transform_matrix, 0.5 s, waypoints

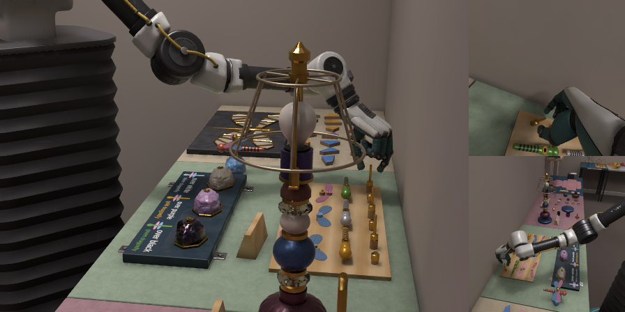R 510 -568 71, -1 0 -100, 51 -86 0, 14, tips 15 26 124, 15 67 125, 6 43 75, -10 40 66, -21 39 60. Base. Camera -507 -1513 526, 55 78 -30, 82 -57 0
matrix: 0.863 0.506 -0.006 0.510 0.506 -0.863 0.002 -0.568 -0.005 -0.005 -1.000 0.071; gripper: 0.014; thumb: 0.015 0.026 0.124; index: 0.015 0.067 0.125; middle: 0.006 0.043 0.075; ring: -0.010 0.040 0.066; little: -0.021 0.039 0.060
base: 0.000 0.000 0.000

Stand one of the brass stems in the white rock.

matrix: 0.864 0.503 0.001 0.510 0.503 -0.864 -0.001 -0.567 0.001 0.001 -1.000 0.038; index: 0.015 0.068 0.125; ring: -0.010 0.040 0.065
base: 0.001 0.000 0.001
